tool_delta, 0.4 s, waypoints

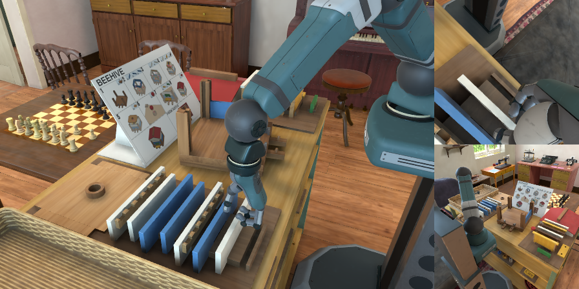R 26 506 546, -55 80 23, 74 60 -31, 9, tips 17 45 122, 23 67 96, 5 70 102. Base. Camera 611, 0 53 85, 100 0 0

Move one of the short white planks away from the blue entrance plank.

R502527533500500500500t500500500i500500500m500500500 B500500500
